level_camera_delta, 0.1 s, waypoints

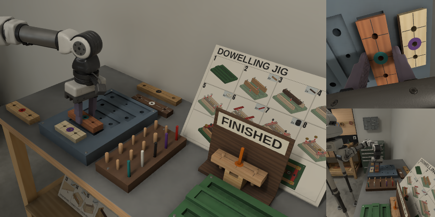R -204 532 768, -9 100 -5, -62 -9 -78, 37. Base. Camera 571, 3 54 84, 100 -5 0

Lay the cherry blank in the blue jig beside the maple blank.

R502503500500501499463 B500500500
